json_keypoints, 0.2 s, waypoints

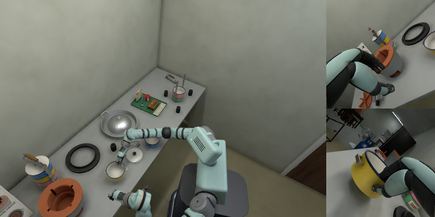R 640 -1 92, 9 39 -91, 20 89 41, 0, tips 12 33 104, 18 45 105, 4 46 106. L 523 301 322, 18 -3 -98, -97 16 -18, 37, tips 13 -14 105, 18 -64 106, 3 -64 105. Base. Camera 327 609 1312, 7 -70 -71, -98 -19 8
{"right": {"points": [628.7, -47.9, 201.3, 638.1, -9.5, 87.6, 642.0, 8.3, 95.7], "thumb": [12.3, 33.4, 103.9], "index": [17.5, 45.0, 105.0], "middle": [4.2, 46.2, 105.6]}, "left": {"points": [501.6, 305.1, 440.1, 495.3, 305.9, 317.0, 550.6, 296.5, 327.2], "thumb": [12.7, -14.4, 105.0], "index": [17.6, -64.0, 105.6], "middle": [3.0, -63.8, 105.4]}, "base": [0.0, 0.0, 0.000]}

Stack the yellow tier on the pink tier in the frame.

{"right": {"points": [624.1, -46.8, 232.6, 636.9, -9.8, 118.7, 642.8, 8.1, 127.1], "thumb": [14.7, 45.2, 99.4], "index": [16.9, 36.0, 101.3], "middle": [4.2, 41.0, 103.2]}, "left": {"points": [501.0, 304.5, 440.4, 495.2, 305.6, 317.3, 549.7, 296.5, 327.5], "thumb": [12.8, -14.2, 105.0]}, "base": [-0.1, 0.2, 0.001]}
